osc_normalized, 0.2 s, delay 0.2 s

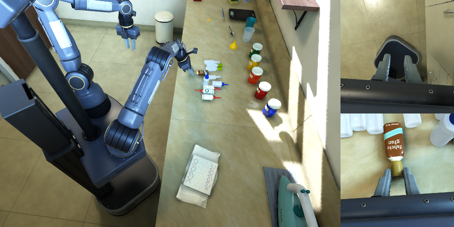R 662 29 859, 42 -32 -85, -60 -80 1, 23. L 379 253 1039, 0 -1 -100, 50 -87 1, 26. Camera -21 -589 1706, 36 44 -82, 79 -62 2

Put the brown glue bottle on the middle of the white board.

[0.000, 0.000, 0.000, 0.000, 0.000, 0.000, -0.02, 0.000, 0.000, 0.000, 0.000, 0.000, 0.000, 0.53]
